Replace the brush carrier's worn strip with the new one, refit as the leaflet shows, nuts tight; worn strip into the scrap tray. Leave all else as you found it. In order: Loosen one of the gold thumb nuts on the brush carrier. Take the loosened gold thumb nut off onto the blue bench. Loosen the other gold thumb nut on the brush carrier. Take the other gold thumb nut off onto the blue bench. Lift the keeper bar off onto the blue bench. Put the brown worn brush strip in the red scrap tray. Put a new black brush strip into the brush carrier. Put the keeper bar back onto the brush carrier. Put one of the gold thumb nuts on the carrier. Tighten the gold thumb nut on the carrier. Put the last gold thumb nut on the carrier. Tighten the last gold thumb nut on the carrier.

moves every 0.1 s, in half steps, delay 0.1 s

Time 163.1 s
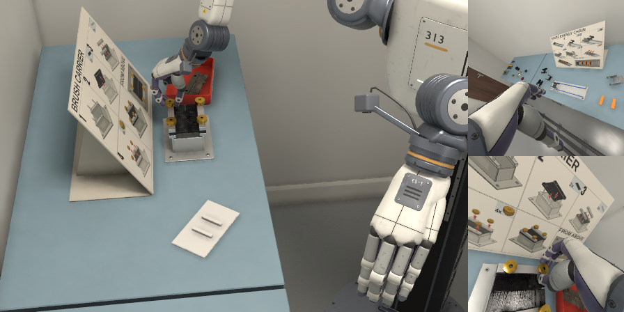C541 R456758595500600499406500535018t515529624i524562625m506562625r490543556l478542551e505637617 L549676401500600500551500586096t515512623i521394624m504394625r487393622l472396602e638661417

R501498498500480500500t500496500i500505500m500505500
R498498499500442500500t500494500i500508500m500508500r500498504l500499503
R497498498500410500500t500496500i500506500m500506500r500499504
R500498500500396500500t500498500i499503500m500503500r500498507l501498506
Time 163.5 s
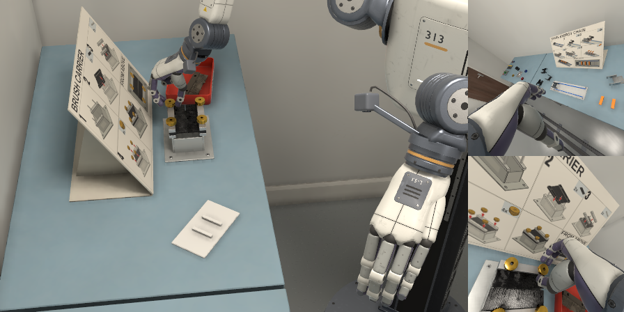C541 R456757595500600500401500514029t515524625i524568625m506569625r490542558l478541552e506636617 L549675401500600500551500586096t515512623i521394624m504394625r487393622l472396602e638662417

R504500501500396500500r500500504l500499504
R505502504500398500500r500500504l500500503
R505502504500402500500t500501500r500500502l500500502
R503502502500400500500r500500502e550596547
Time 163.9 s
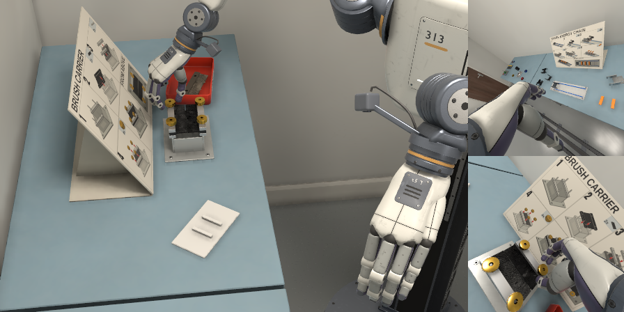C541 R456757595500600500417500444032t515523625i523570625m506570625r490541563l478540557e521644631 L549675401500600500551500586096t515512623i521394624m504394625r487393622l472396602e638662417

R501502498500396500500
R500500497498392499500r500500501l501500501
R497500498498388499500r500499501e450562483
R498500499500386500500
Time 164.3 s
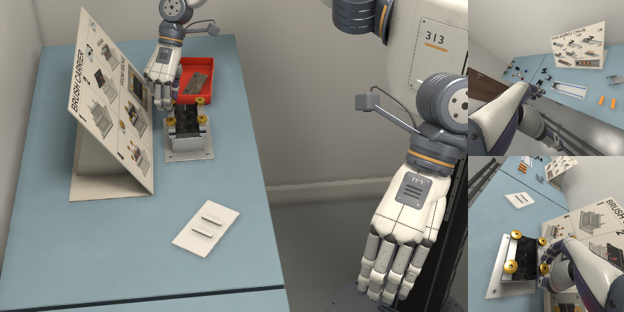C541 R457758595500600500478500402031t515524625i523570625m506570625r490541565l478540558e525662636 L549675401500600500551500586096t515512623i521394624m504394625r487393622l472396602e638662418

R498500499500388500500r500499501l500499501
R498498499501388498500e418516449
R500500497501388498500
R500500497501388498500
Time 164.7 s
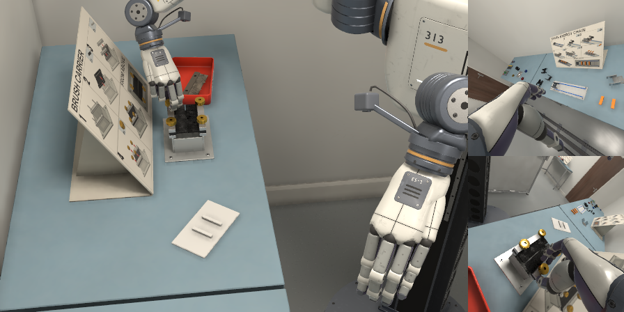C541 R457757595499600500555500416031t515524625i523570625m506570625r490540566l478539560e510669629 L549675401500600500551500586096t515512623i521394624m504394625r487393622l472396602e637662418

R500500497501388498500
R498500499501388498500e452500457
R498500499500388500500
R500500497500388500500
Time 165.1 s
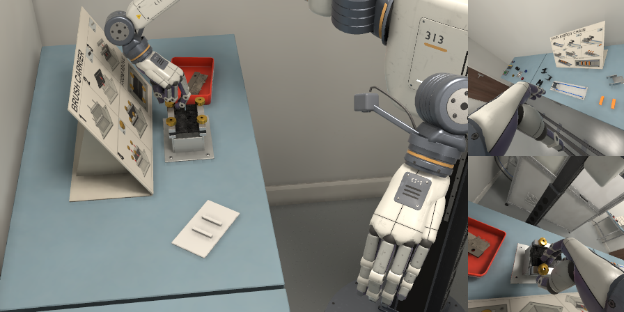C541 R456757595500600500598500481031t515524625i523570625m506570625r490540566l478539560e498669619 L549675401500600500551500586096t515512623i521394624m504394625r487393622l472396602e637662418

R501502498503388500500
R501502498502388501500e494498495
R500500497500388500500
R498500499500388500500
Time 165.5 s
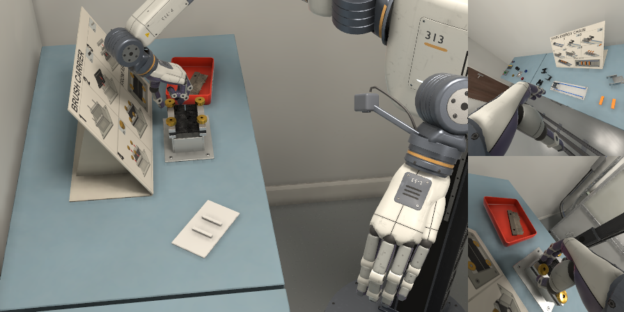C541 R456758595500600499582501557031t515524625i523570625m506570625r490540566l478539560e495668615 L549675401500600500551500586096t515512623i521394624m504394625r487393622l472396602e638662417

R500500500502390501500e517486517
R501500498502390501500t500505500i500491500m500495500
R501500498500388500500i500490500e537480534
R500500500500400500500t500505500i500495500m500495500
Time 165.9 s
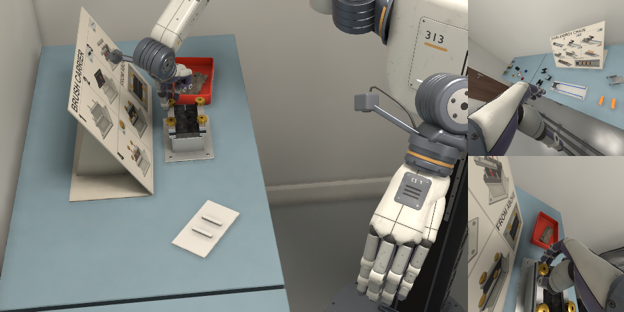C541 R456758595500600500515500599026t515526625i523566625m507568625r490540566l478539560e498665619 L549675401500600500551500586096t515512623i521394624m504394625r487393622l472396602e638662417

R500500500500428500500t500502500i500499500m500495500
R501500498500456500500t500499500m500495500
R500500500499482502500t500505498i500496499m500499499
Rt500511497i499493498m500498498r500500497l501501498
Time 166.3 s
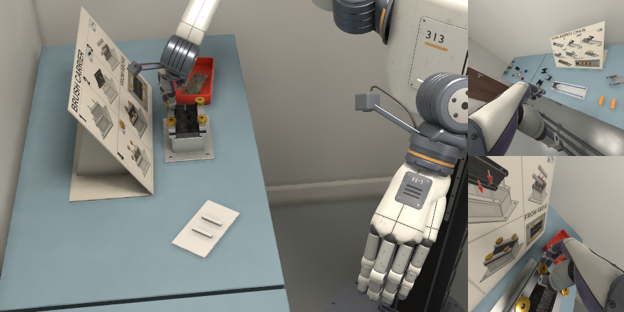C541 R457757595501600500469500595021t515527625i524564626m507563626r490540566l478539560e504661624 L549675401500600500551500586096t515512623i521394624m504394625r487393622l472396602e638662417

Rt500512497m500497498
Rr500500497l501501497
R500500500500506500500t501510498r500500497l501500497
R500500500503520500500r500500497
